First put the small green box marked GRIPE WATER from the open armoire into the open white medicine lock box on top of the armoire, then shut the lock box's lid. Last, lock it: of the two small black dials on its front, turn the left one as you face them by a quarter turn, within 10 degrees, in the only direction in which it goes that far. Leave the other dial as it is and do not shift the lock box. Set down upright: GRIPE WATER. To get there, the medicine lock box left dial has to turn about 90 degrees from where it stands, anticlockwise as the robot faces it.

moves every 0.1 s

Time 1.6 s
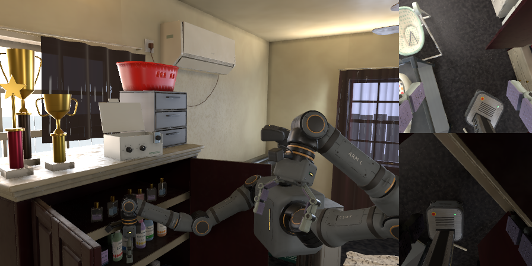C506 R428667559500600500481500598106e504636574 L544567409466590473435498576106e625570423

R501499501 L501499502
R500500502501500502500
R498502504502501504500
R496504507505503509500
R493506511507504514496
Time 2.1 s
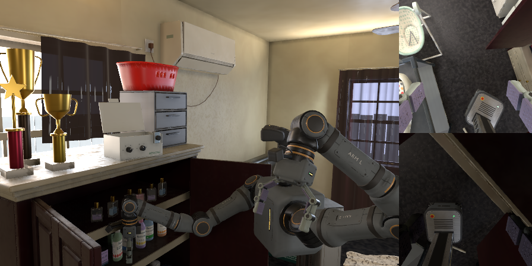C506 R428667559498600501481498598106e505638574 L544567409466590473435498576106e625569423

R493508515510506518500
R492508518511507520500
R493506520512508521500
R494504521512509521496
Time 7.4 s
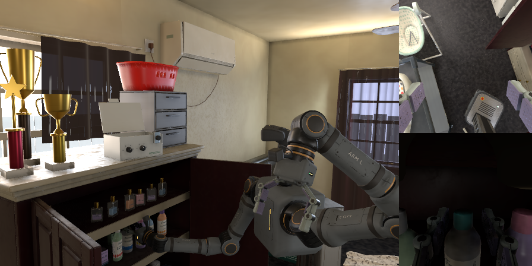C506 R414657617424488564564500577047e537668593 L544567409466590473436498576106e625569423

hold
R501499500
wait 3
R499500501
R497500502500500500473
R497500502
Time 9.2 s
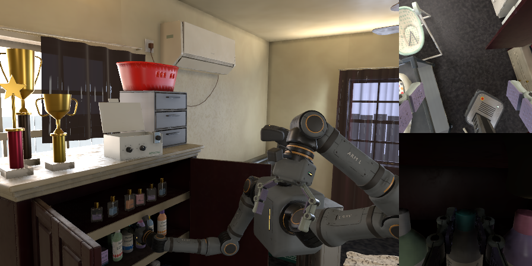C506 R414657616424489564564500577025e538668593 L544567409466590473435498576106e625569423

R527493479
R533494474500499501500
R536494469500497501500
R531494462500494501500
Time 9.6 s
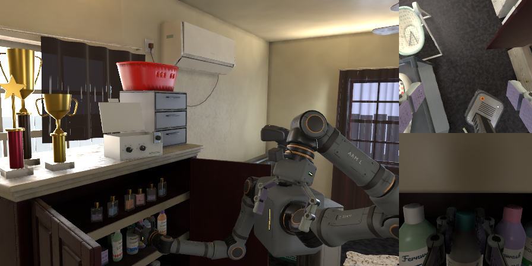C506 R422655608423489563563500578025e545672588 L544567409466590473435498576106e625569423

R521494457501491501500
R504495454501488501500
R488495453501485501500
R474496455500483501500
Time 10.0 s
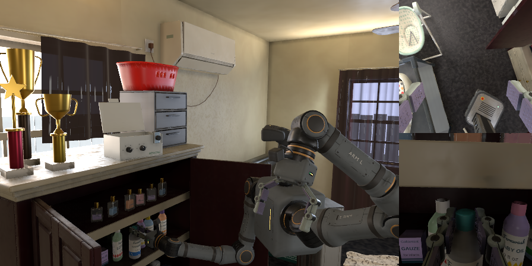C506 R427654597418488556556500583025e552673580 L544567409466590473435498576106e625569423

R466497458500482500500
R462499464500482500500
R463502469500482500500
R470506478500486500500
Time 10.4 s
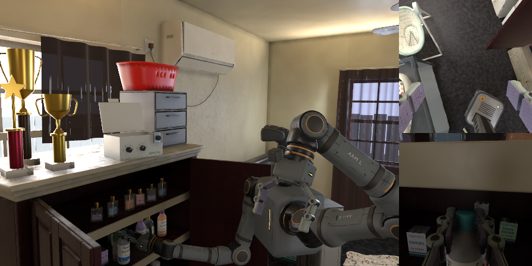C506 R415654583409488539540500592025e547671577 L544567409466590473435498576106e625569423

R479509485500490500500
R488510492500494500500
R494507496
R498504499500498500500
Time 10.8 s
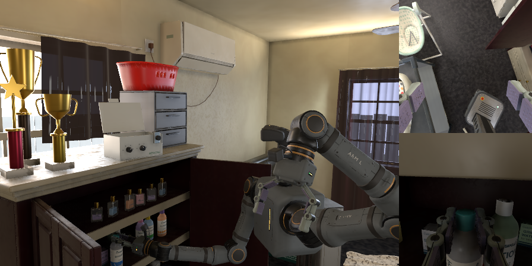C506 R410656579406488532532500595025e543670578 L544567409466590473435498576106e625569423

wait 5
R501500501500500500516
hold
hold
hold
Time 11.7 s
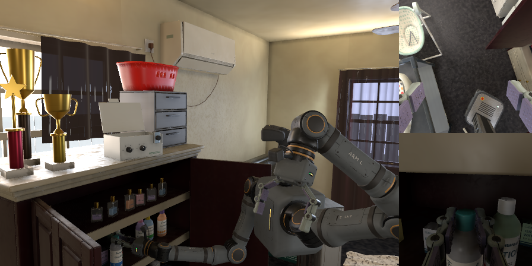C506 R410657578406488530531500595025e543670578 L544567409466590473435498576106e625569423

hold
hold
hold
hold
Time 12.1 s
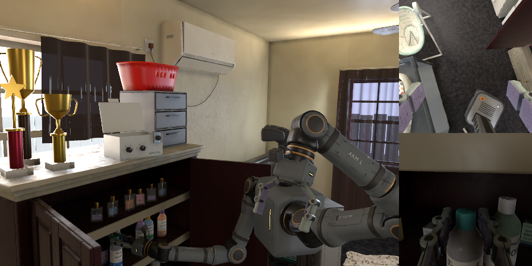C506 R410658578405488530531500595036e543670578 L544567409466590473435498576106e625569423

hold
hold
R503499501
R507499500
R514499498
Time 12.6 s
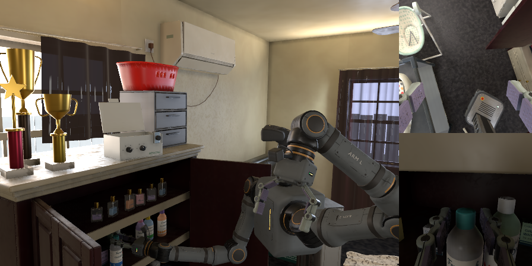C506 R410658578405488530531500595042e543670578 L544567409466590473435498576106e625569423

R523499495
R532501496499500499500
R540504502497499498500
R540509512494501495500
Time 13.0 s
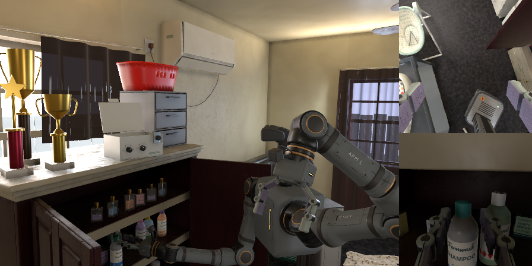C506 R418658577405489530530500595041e551672576 L544567409466590473435498576106e625569423

R535514523491506491500
R526517530489511488500
R519519533489514486500
R513521533489515484500
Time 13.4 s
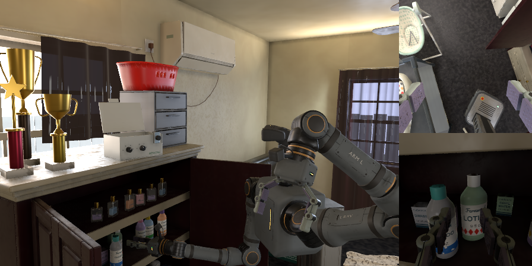C506 R427663585408504539540506592041e558674578 L544567409466590473435498576106e625569423

R510521532490515482500
R509522532491515481500
R508521532492514480500
R504520533493514481500
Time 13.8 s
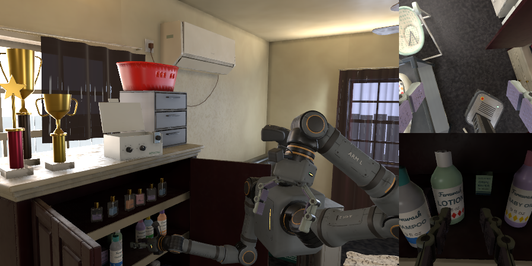C506 R430670595418525551554505584041e555674580 L544567409466590473436498576106e625569423

R498518535493512482500
R492515533495510485500
R488509528
R488504520498504494500
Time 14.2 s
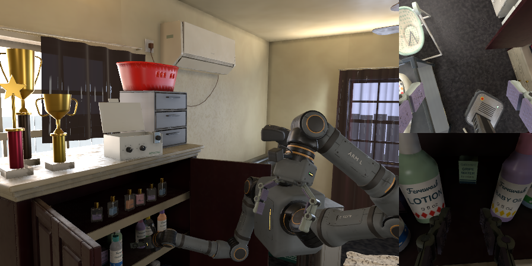C506 R428674603427538557562501579041e547672586 L544567409465590473436498576106e625569423

hold
R497499506
R500499503
hold
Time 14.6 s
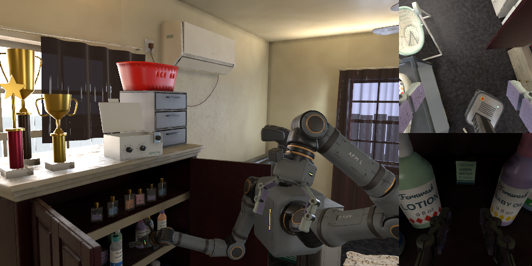C506 R425675606429541558563500578042e543671589 L544567409466590473436498576106e625569423

hold
hold
hold
R497499504501500500493
R493499508501499501500
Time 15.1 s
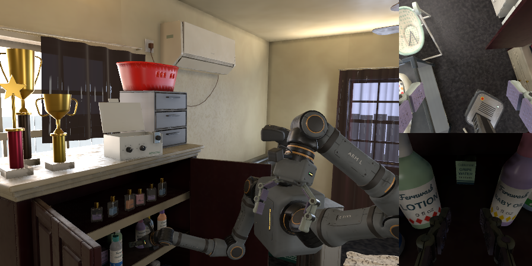C506 R425675606429541558563500578041e543671589 L544567409466590473436498576106e625569423

R486500515502499502500
R480500520502500503500
R475501524502500503500
R473501526502500503500
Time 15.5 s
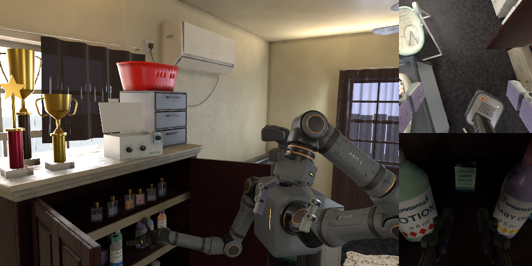C506 R421675610428538558563500578034e539669592 L544567409465590473436498576106e625569423

R472500526
R472500526
R473500525
R474500524
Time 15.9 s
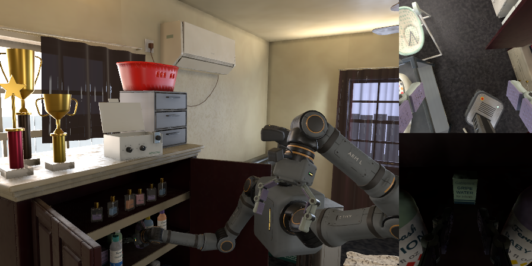C506 R412675617428536559563500578034e532665596 L544567409466590473436498576106e625569423

R476500522
R478500520
R481500518
R483500516
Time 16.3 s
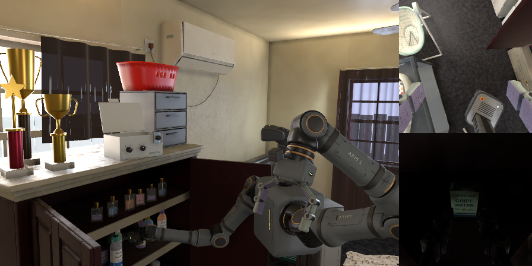C506 R404676624428536559563500578034e526661598 L544567409465590473436498576106e625569423

R487500512
R491500510
R495499506
R498499503500500500530
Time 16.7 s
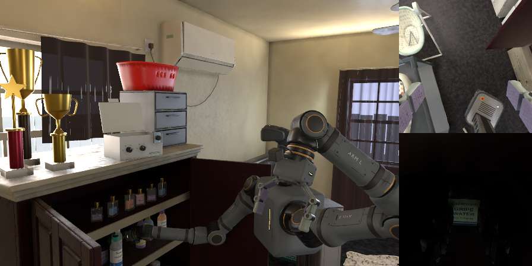C506 R400676627427536559563500578034e522658599 L544567409466590473436498576106e625569423

hold
hold
hold
hold
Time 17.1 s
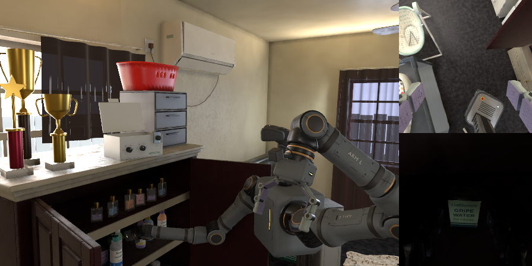C506 R399676627427536559563500578065e522658599 L544567409466590473435498576106e625569423

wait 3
R500499502
R498500504
R494500507
R491500509
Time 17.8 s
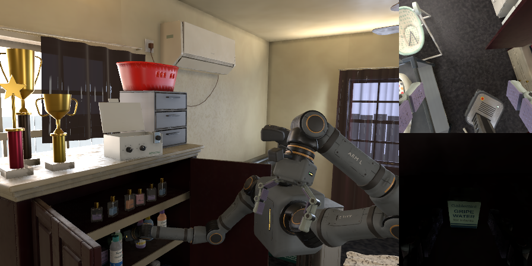C506 R399676628428536559563500578064e521658599 L544567409466590473435498576106e625569423

R489500510
R488500511
R488501511
R489500510
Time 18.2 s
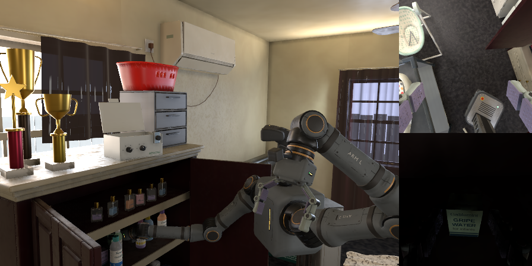C506 R395677631428536559563500578064e518654599 L544567409466590473436498576106e625569423

R491501509
R494500507500499500500
hold
R499499503
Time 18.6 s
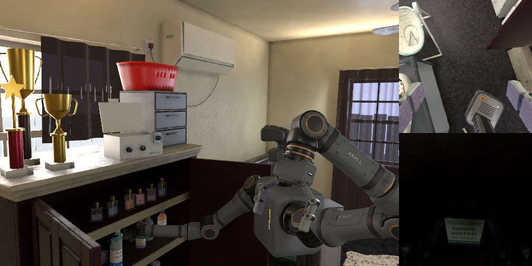C506 R392677633427536559563500578065e515652599 L544567409466590473436498576106e625569423

hold
R501499501500500500475
hold
hold
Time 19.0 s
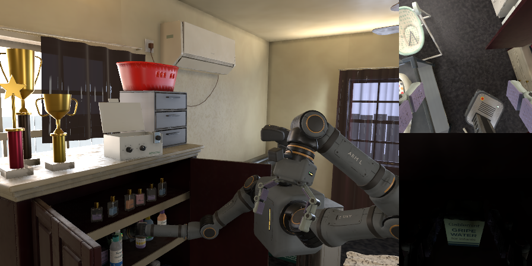C506 R392677633427536558562499578060e515651599 L544567409466590473435498576106e625569423

hold
hold
hold
hold
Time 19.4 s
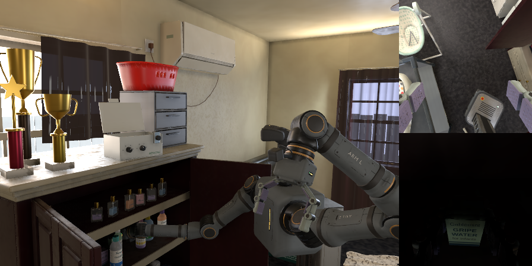C506 R392677633427536559562499578048e515651599 L544567409466590473435498576106e625569423

hold
R501496500500500502500
R502493500502500503500
R503486499504500506500
R505481498506500508500
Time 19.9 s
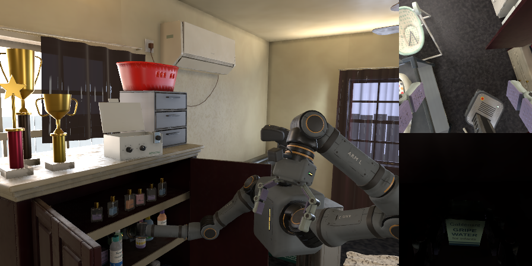C506 R392676633426533559562500578048e515652599 L544567409466590473435498576106e625569423

R507475496508500510500
R509472495509500511500
R512470493510500512500
R514470491510500513500
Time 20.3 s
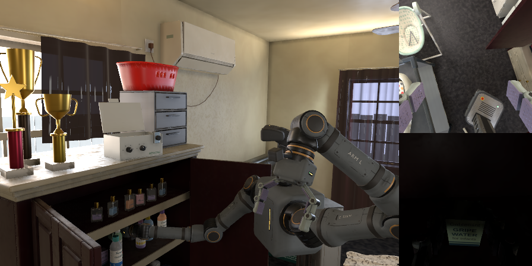C506 R394667631423519561562500578048e519656599 L544567409466590473435498576106e625569423

R517472489510500513500
R520474486509500511500
R523479484507500509500
R525483482505500507500
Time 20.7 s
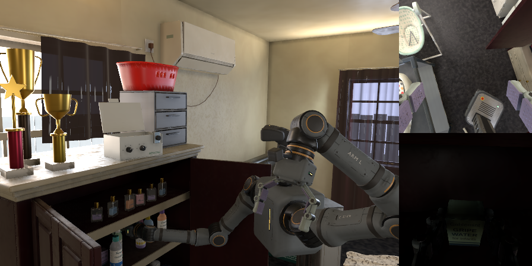C506 R400660627422505562562500578048e525660599 L544567409466590473435498576106e625569423

R527489481504501505500
R528493480
R528496479
R528498479
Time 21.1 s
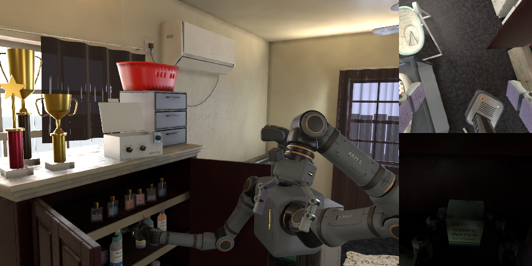C506 R408658621422501563563500578048e532665597 L544567409466590473435498576106e625569423

R529499479499500499500
R531501478498500498500
R534503476497501496500
R539506475495502494500
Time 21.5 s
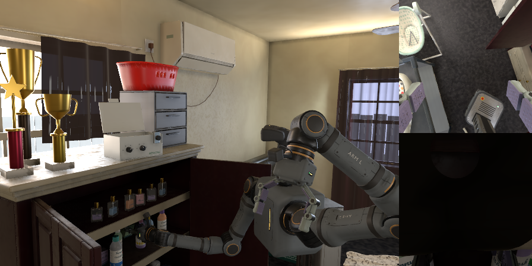C506 R417659614422504563563500578048e540669594 L544567409466590473435498576106e625569423

R545511478492504491500
R551517485489506488500
R553523499487508486500
R551528512486510485500
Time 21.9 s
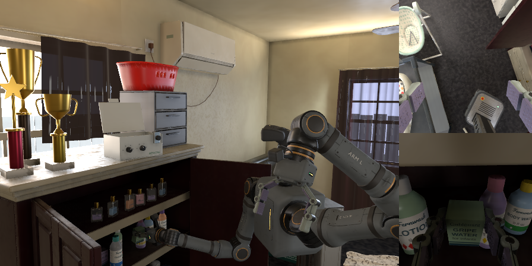C506 R432663610427519566567501574048e549673589 L544567409466590473435498576106e625569423

R542532524487511486500
R532533529489511488500
R521531526
R512527518496505495500
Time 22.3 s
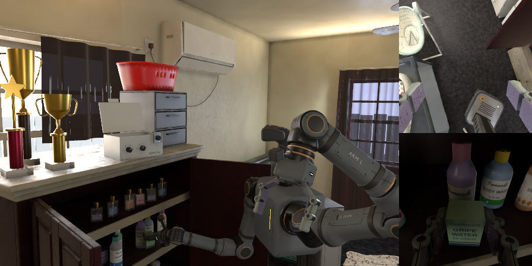C506 R441673617437534569574500567048e554673594 L544567409466590473436498576106e625569423

R506520510
R503513505
hold
hold
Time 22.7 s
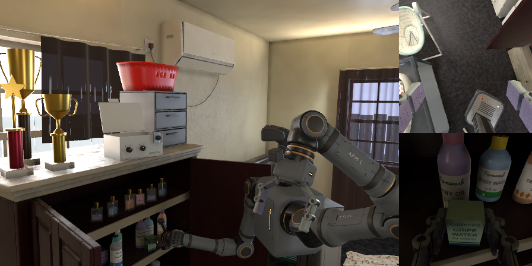C506 R442677619438535570575499566048e555673596 L544567409466590473435498576106e625569423

hold
R501500501
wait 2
R501500501500500500520
hold
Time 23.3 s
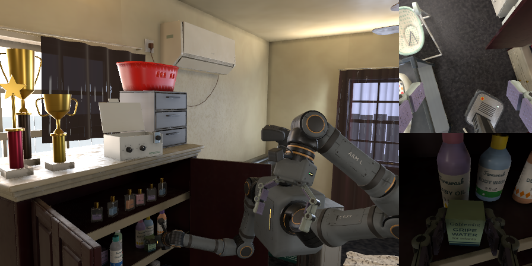C506 R442677619438536570575499566052e555673596 L544567409466590473435498576106e625569423

hold
hold
hold
hold
R502497500
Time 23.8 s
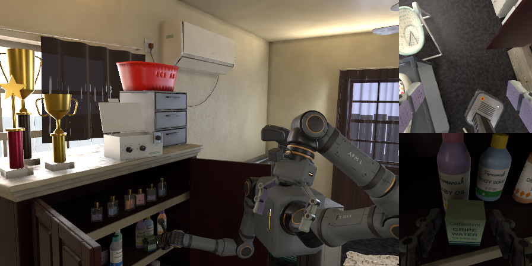C506 R442677619438536570575499566068e555673596 L544567409466590473435498576106e625569423

R503494498
R506489495
R508483492
R509478488500500501500
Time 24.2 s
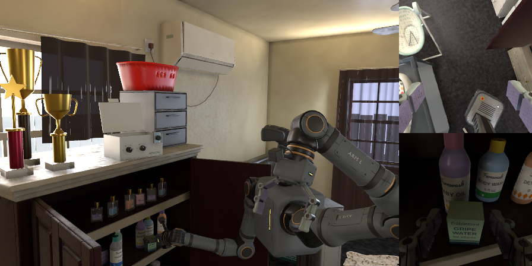C506 R443674617438536570575499566068e555674595 L544567409466590473435498576106e625569423

R507474484501498502500
R502473478502495506500
R494473470503490510500
R486475464505486514496
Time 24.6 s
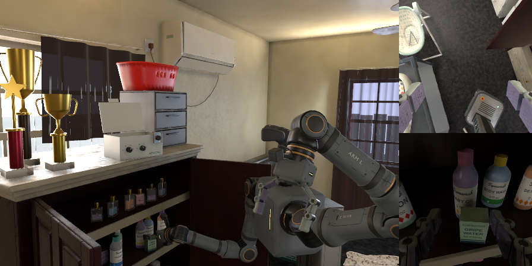C506 R444667611434532568572502569068e557674589 L544567409466590473435498576106e625569423

R480479460506483516500
R476483458507481517491
R474486457508480517500
R472488457509479516487
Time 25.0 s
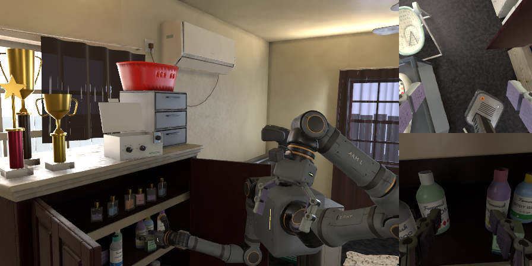C506 R436661597417513555556508582067e561674581 L544567409466590473435498576106e625569423

R472489456510479515500
R470491455511479514489
R468492454512479513500
R464493458511483511500
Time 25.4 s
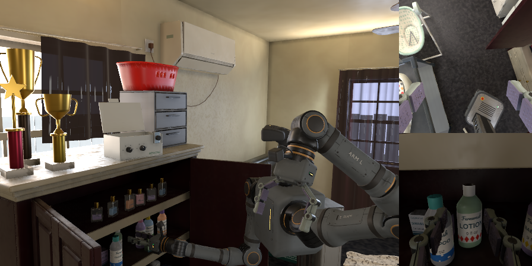C506 R427658584408495538538504593052e560674577 L544567409466590473435498576106e625569423

R460495467509489508500
R460497481
R462499494503497502500
R468499503
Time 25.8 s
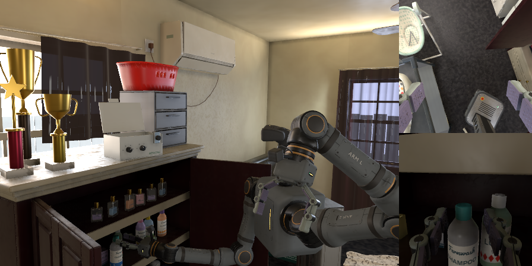C506 R416657577406488531531500595052e550672576 L544567409466590473436498576106e625569423

R475499507
R483499507
hold
R496499503
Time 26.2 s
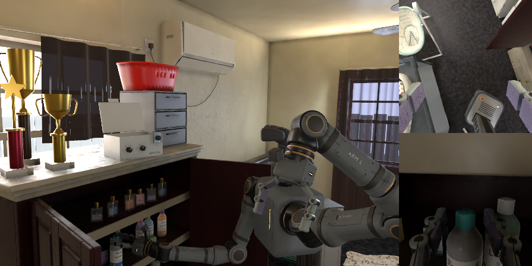C506 R410657578406488530531500595052e543670578 L544567409466590473436498576106e625569423

R499500502
hold
hold
hold
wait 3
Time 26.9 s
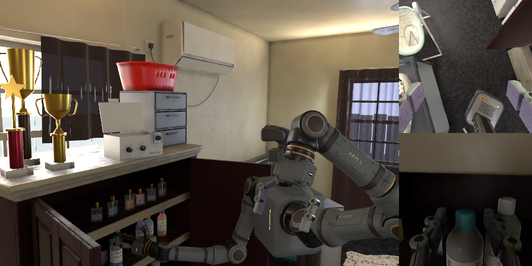C506 R410657579405488530530500595052e543670578 L544567409466590473435498576106e625569423

hold
R501499502500500500468
hold
hold
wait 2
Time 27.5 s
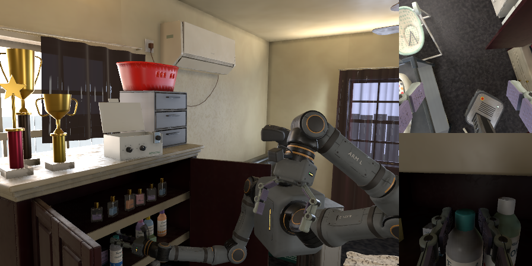C506 R410657579405488530530500595037e543670578 L544567409466590473436498576106e625569423

hold
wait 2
R501498501500500500494
R502496502
R505492504500502501500
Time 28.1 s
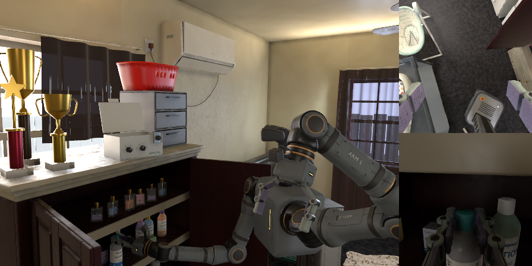C506 R410657579405488530530500595025e543670578 L544567409466590473435498576106e625569423

R511487508500504501500
R519486513500508501500
R530489521500511501500
R537492528500515501500
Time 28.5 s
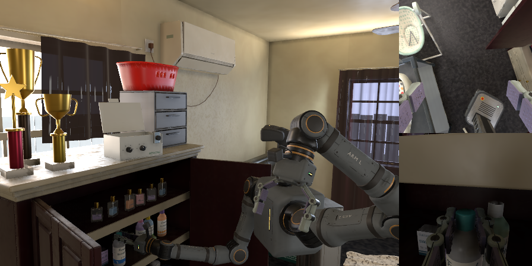C506 R414654581407488536536500593025e546671578 L544567409466590473435498576106e625569423

R540496535500517501500
R537498541500518501500
R533500546500518501500
R521501549500517500500
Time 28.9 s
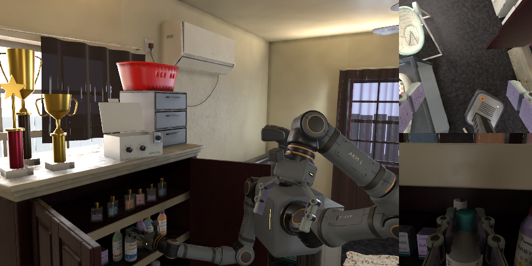C506 R424654590414488549549500587025e552673579 L544567409466590473435498576106e625569423

R506502550500515500500
R489502548500512500500
R476501544
R470501538499505501500
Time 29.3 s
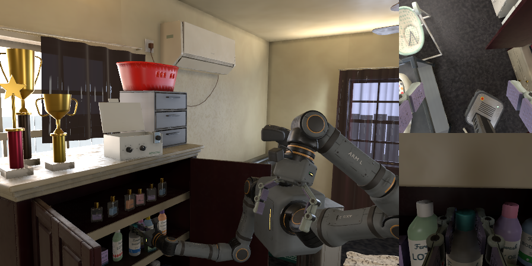C506 R425655605422488561561499579025e547672587 L544567409465590473436498576106e625569423

R469500533499503500500
R473501527
R479502521
R486504515
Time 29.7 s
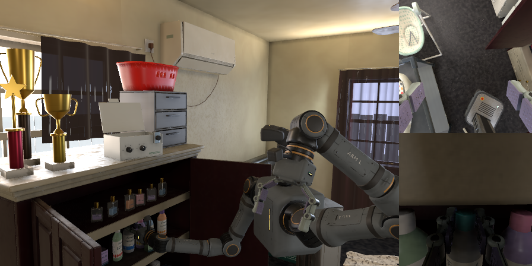C506 R415656614424488563564500577025e538669592 L544567409466590473436498576106e625569423

R492504509
R497503505
hold
hold
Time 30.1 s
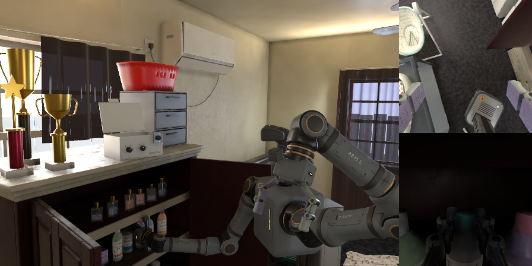C506 R412657617424488564564500577025e536668593 L544567409466590473436498576106e625569423

R501499501
hold
hold
R501500501500500501518
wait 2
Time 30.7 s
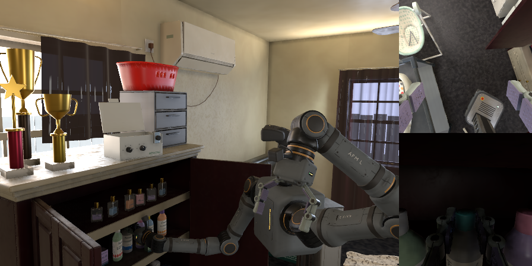C506 R412657617424488564564500577026e536668593 L544567409466590473435498576106e625569423

R501500501500500500500
hold
hold
hold
R505499498
